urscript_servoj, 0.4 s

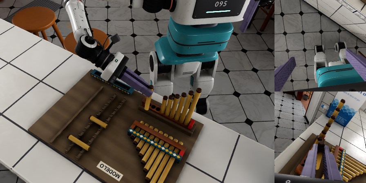R joints 73 106 -82 115 -26 49 82, 406 -321 1052, 48 76 -44, 88 -39 28, 14. L joints 138 32 -91 110 -42 98 -98, 289 97 1200, 0 0 -100, 0 -100 0, 128. Torso joints 372. Base. Camera 894 -470 1668, -62 14 -77, 17 98 4
servoj([1.2704, 1.8475, -1.4345, 2.0042, -0.4492, 0.8507, 1.4333]) # right
rq_move(227) # right
servoj([2.4171, 0.5544, -1.5866, 1.9176, -0.7415, 1.7141, -1.7185]) # left
rq_move(0) # left
set_torso([0.372])
set_base([0.000, 0.000, 0.0000])

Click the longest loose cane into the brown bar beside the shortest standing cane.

servoj([1.1442, 1.8865, -1.3856, 2.1994, -0.4636, 0.5306, 1.8118]) # right
rq_move(255) # right
set_base([0.000, 0.000, 0.0003])
